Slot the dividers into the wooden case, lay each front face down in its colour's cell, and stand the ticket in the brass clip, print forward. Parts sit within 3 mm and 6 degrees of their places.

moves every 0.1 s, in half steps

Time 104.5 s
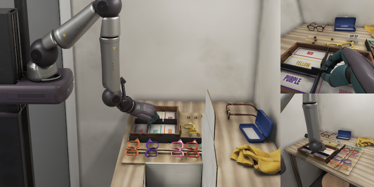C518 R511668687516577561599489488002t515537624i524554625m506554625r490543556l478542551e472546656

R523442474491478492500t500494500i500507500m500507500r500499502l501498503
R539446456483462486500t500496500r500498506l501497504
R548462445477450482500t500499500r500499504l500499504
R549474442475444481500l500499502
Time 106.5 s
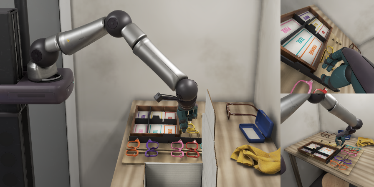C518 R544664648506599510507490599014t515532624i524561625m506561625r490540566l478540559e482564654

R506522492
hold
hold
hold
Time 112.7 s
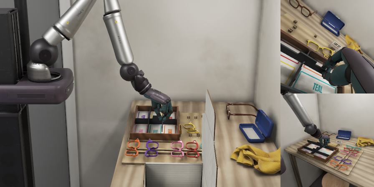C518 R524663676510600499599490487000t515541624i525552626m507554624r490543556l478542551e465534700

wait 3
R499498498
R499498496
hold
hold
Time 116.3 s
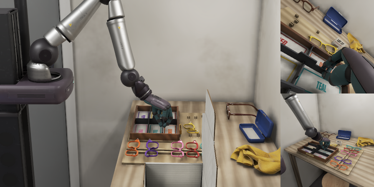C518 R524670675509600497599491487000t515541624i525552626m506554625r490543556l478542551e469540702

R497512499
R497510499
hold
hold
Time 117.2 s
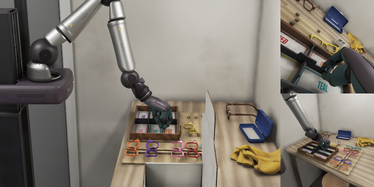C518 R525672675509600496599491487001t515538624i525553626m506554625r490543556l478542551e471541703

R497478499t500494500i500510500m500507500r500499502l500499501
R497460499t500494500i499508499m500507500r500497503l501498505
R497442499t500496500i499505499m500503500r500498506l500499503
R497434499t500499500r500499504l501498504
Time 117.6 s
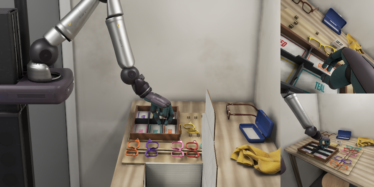C518 R524666675509600496599491487014t515533624i524562625m506562625r490540559l478540555e467537702

R499434498r500500503l501498503
R499444498r500500502
R497462499r500500502l500500502
Rr500500502
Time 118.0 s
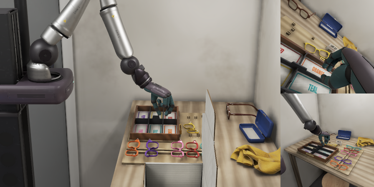C518 R524657675509600496599491487014t515533624i524562625m506561625r490540563l479538558e459529699

Rr500500502l500500501
Rr500500502l500500502
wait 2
Rt500499500i500502501
Rt500489502i500513503m499494496
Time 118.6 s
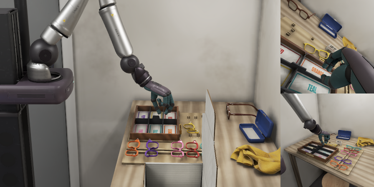C518 R524656675509600496599491487014t515533624i524562625m506561625r490540566l478539560e458528699

Rt500474503i497527503m499482476
Rt500463500i494536499m500482460
Rt500466497i494531496m501489460
Rt500478496i494519496m501500473
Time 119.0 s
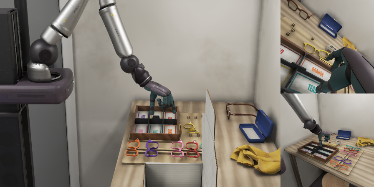C518 R524656675509600496599491487056t515499626i519598626m506542587r490540566l478539560e458528699

hold
Rm500501495
hold
R493500490499498498500t500511501i499489501
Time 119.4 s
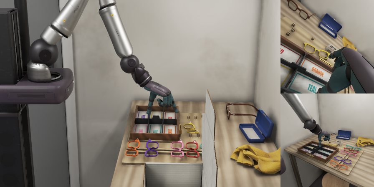C518 R524656675509600496599491487070t515488623i516604624m506543575r490540566l478539560e458528699

R484502476499492496500i499488501
R474504458494482495500t500513501i500488500e511502467
R465506444489470493500t500509496i500490491e515504455
R462508439485458492500t500511490i500488485e522508449
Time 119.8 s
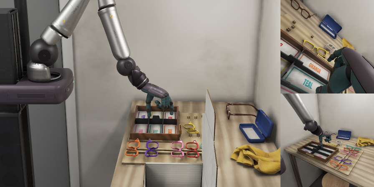C518 R521657670511599494599488496048t515503624i515589624m506543575r490540566l478539560e460529695

R460508439482450489500t501513483i501489484
R461506443482446489500i502490490
R463506449482444489500t501511491i502490496
R463506451482444489500t500502499i500501500
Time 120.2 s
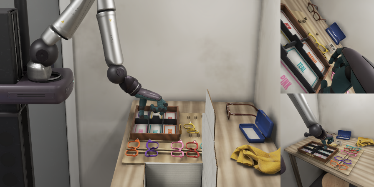C518 R515658660520597488595484528027t516516608i517574608m506543575r490540566l478539560e464531685

R466506452482444489500t500505498i500498498m500500498r500500499l501501498
R466508454481444487500t500504499i500497500m500500499r500500501l501500500
R468508453481442487500t500501498
R468508453481442487500t501503499m500500501r500500501
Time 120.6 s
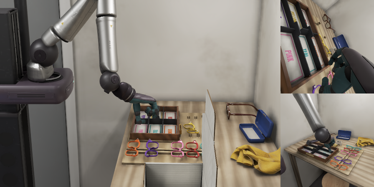C518 R510659652532594485579482559020t516522607i517571608m506543573r490540566l479539560e468535677

R468508453482444489500t501502500i500499500
R468508451482444489500
R466510452480444490500t500499500i500498499
R465512448479444488500t500501500i500500499e522538457
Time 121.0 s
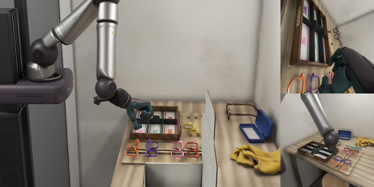C518 R506660644543589487553486583018t517523606i517569608m506543574r490540566l479539560e471540668

R465514448482446489500
R467518448484450488500i500501500
R467520450484456490500
R470524453487462492500
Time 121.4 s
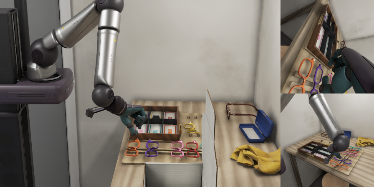C518 R500663635552585493525493597017t517524606i517570607m506543574r490540566l479539560e475547661

R472526459490470495500
R479530467492480496500
R484528478
R492522488497496499500
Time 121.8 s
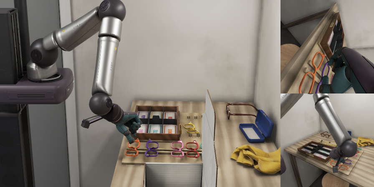C518 R497668629555583496511498599017t517525606i517570607m506543574r490540566l479539560e476553655

R494514495
hold
hold
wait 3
R499498503
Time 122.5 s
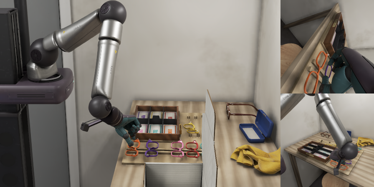C518 R496670629555583496511498599017t517525606i517570607m506543574r490540566l479539560e477555653

hold
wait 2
R503510501502496499500
R504522501
R506532500503494501500
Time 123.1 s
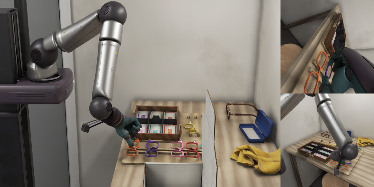C518 R497671629556583497509497600017t517525606i517570607m506543574r490540566l479539560e477556653

R504532499
R500528500
R498522501t500505500i500495500
hold
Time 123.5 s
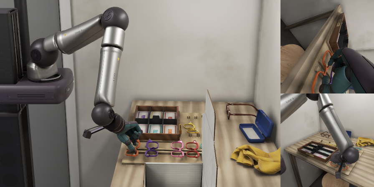C518 R497676629555584499508497600016t517525606i517569607m506543574r490540566l479539560e479560651

R498506501
R498502501i501495500
Rt501501500i501495500
Rt501501500
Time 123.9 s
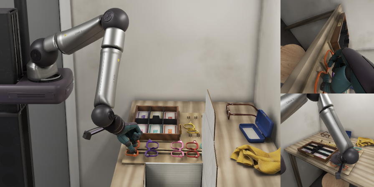C518 R497677629555583499508497600009t517529606i518563608m506543574r490540566l479539560e479561651

Rt501498500i500499500
Rt501501499i500498499m500500499r500500499l500500499
Rt501504498i501496498m500500497r500500497l500500497
R497490499t501505498i501495497l501500497
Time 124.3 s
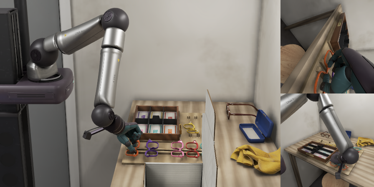C518 R497677629555584499508497600009t517529606i518563608m506543572r490540565l479539558e479561651

R498472501m500500497r500500497
R507448508i501494498m500500497r500500497l501501497
R521426525t500502499i501495499m500500497
R540424548t500501499i501496499m500500497r500500497
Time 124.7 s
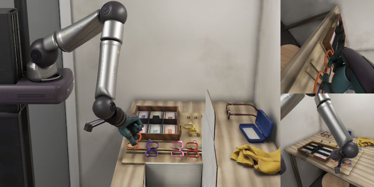C518 R500668631555584499508497600009t518530606i518563608m506543569r490540561l479540555e477555654

R562440575i500496498m500500497r500501498l500501498
R575462591m500501498
R585480601
R587492602500498500500
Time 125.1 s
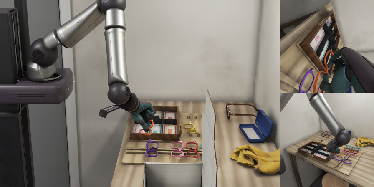C518 R513662646555584499508497600009t518529606i518563608m506544566r490541560l479541553e476547667

R588498604e507494575
R584502599
R575506591500500500500
R567510577
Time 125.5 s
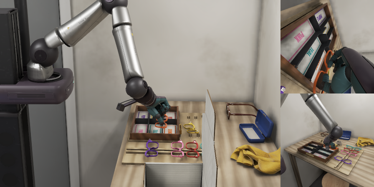C518 R527663662554584499507497600009t518529606i518563608m506544566r490541560l479541553e477546679

R555514567
R543516549500500500500
R528520535
R516518518
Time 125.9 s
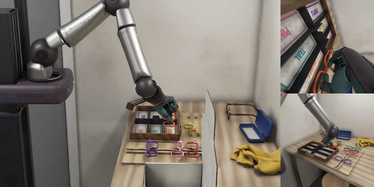C518 R534666671554584499507497600009t518529606i518563608m506544566r490541560l479541553e479548684

R505512509
hold
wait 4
R499498498
R499498496t499502499r500501500l500500501
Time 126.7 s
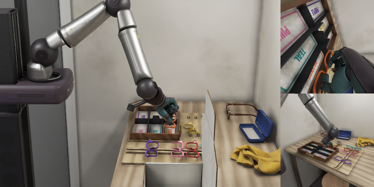C518 R535667671554584499507497600009t518529606i518563608m506544566r490541560l479541553e480550684

hold
hold
hold
R498516501497500497500
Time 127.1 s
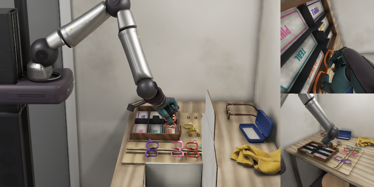C518 R535667671554584499507497600009t517530607i518563608m506544566r490541560l479541554e480550684

R498532501496500495500
R498544501
R498544501
R497536499499500498500
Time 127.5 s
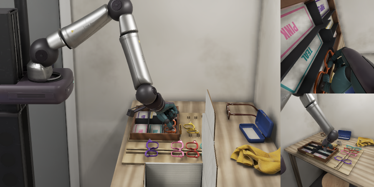C518 R535673671556583497507499600009t517530607i518563608m506544566r490541560l479541554e482554683

R497528499
R497516499
hold
hold
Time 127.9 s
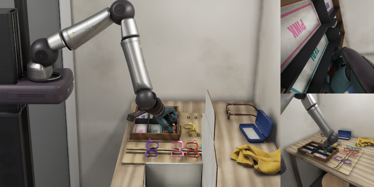C518 R535677671556583497507499600009t517530607i518563608m506544566r490541560l479541554e484557682

hold
Rt500501499i501498499
Rt501500500i500499500
Rt500498500i500502500
Rt499495500i499505500
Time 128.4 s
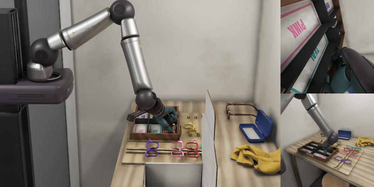C518 R535677671556583497507499600009t517529607i518563608m506544566r490541560l479541554e484557682

Rt499494501
Rt499497500i499504500m500500502r500500502l500500501
Rt501499500i500502500m500499505r500498503l500500502
Rt501500499r500499503
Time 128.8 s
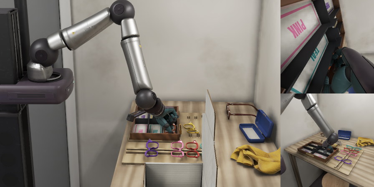C518 R535677671556583497507499600017t516524607i517568608m506544568r490541561l478541555e484557682

R498484501i500501500m500500504r500499503l500500502
R498462501m500500503
R500438485r500500502l500500502
R502422460m500500502r500500502
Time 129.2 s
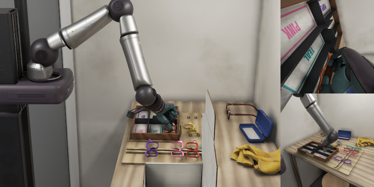C518 R535672671556583497507499600017t517524606i517569608m506543573r490540564l478541557e482553683

R505426425
R508446394501500497500l501499502
R508472374
R509490365
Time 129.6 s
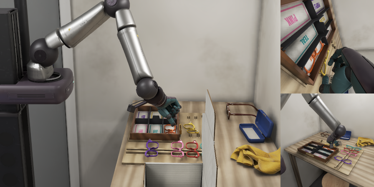C518 R536662656557582498507498600017t517524606i517569608m506544574r491540566l479540559e480550676

R508502367
R507510378501500497500
R507518395
R504526415
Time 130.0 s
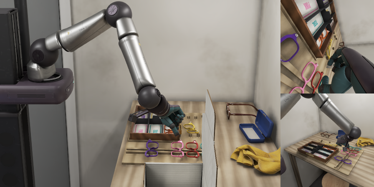C518 R538664634558582498506497600017t517524606i517569608m506544574r491540566l479540560e482558663

R501532439
R501534462
R500526481
R500516494
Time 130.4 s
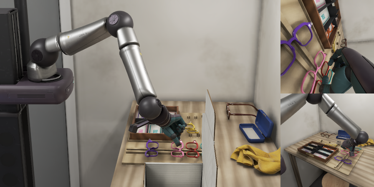C518 R538669626558582498507497600017t517524606i517569608m506544574r491540566l479540560e483565656

hold
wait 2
R498498501
hold
R498508501
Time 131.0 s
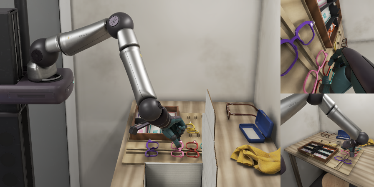C518 R539670626558581498507497600017t517524606i517569608m506544574r491540566l479540560e483565656

R499526503
R499538503
R499538503
R498528501t500505500i500495500
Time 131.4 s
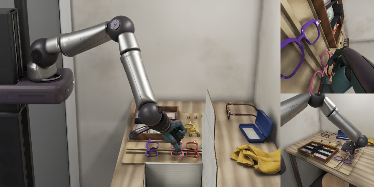C518 R539675626558581498507497600017t517524606i517569608m506544574r491540566l479540560e484569655

R498516501
Ri500495500
Ri501495500
Ri501495500
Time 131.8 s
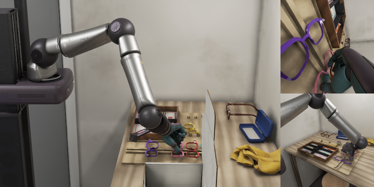C518 R539677626558581498507497600010t517529606i517565608m506544574r491540566l479540560e484571654

Rt500497500i501495500
Rt500498500i500499500
Rt500502499i500498499m500500499l500500499
R497498499t501506499i501495498m500500497r500500497l500500497
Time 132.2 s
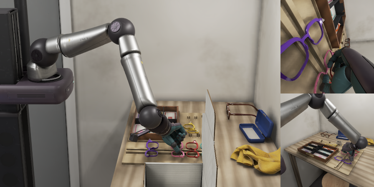C518 R539677626558581498507497600010t517528606i518562608m506544574r491540566l479540560e484571655

R497482499t501507498i501494497
R494460502i501493497m500500497
R485434517t500504498i501494498m500500497r500500497l500500498
R468420539t500502498i501496498m500500497l500500498
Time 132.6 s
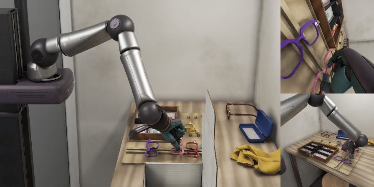C518 R538672627558581498507497600009t518529607i518563608m506544570r491540563l479540557e483566656

R451430570m500500497r500500497l500500498
R433450593m500500497r499501498l500501498e478420568
R423472606t499503499e476430571
R418486612t499502499e475438567
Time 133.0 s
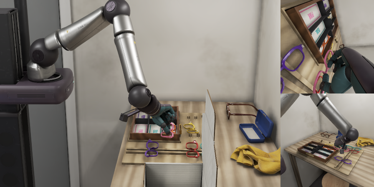C518 R529662640558581498507498600009t518529606i518563608m506544566r490540560l478541554e479552667

R416496613r500501499e475446558
R418500610e475454552
R421506603m500500501r500501500e479464547
R429508594
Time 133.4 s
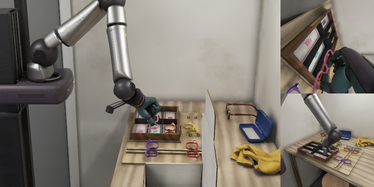C518 R515662659558581498507498600009t518529607i518563608m506544566r490541559l478541554e475544676

R439514580
R450516566
R464520545
R476520531
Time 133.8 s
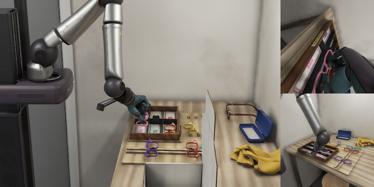C518 R506665671558581498507498600009t518529607i518563608m506544567r490541559l478541554e474542681

R486516515
hold
hold
hold
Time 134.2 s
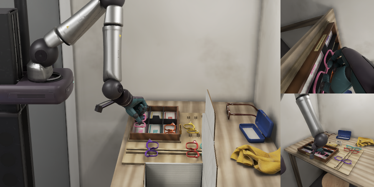C518 R505667673558581498507498600009t518529607i518563608m506544567r490541559l478541554e475543681

R503516501500502500500
R507534502497502499500
R505546503
R503546501497502499500
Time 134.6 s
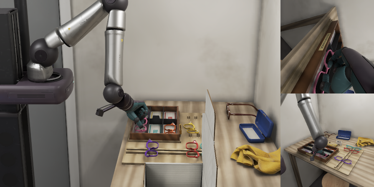C518 R506672674558581497507499600009t518529607i518563608m506544567r490541559l478541554e478547680

R499536498
R497526499
R497516499
hold
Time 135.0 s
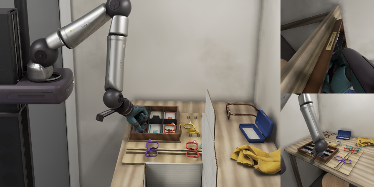C518 R506677673558581496508499600009t517529607i518563608m506544567r490541559l478541554e481552679

hold
hold
Ri500497499
Rt501500500i500499500
R498498501t500498500i500502500
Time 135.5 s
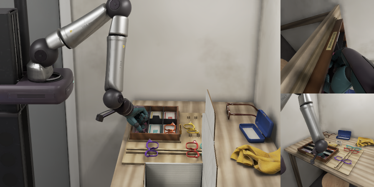C518 R506677673558581496508499600009t517530607i518563608m506544567r490541559l478541554e481552679

Rt500495500i500505500
Rt499494501
Rt499497500i499504500
Ri500503500
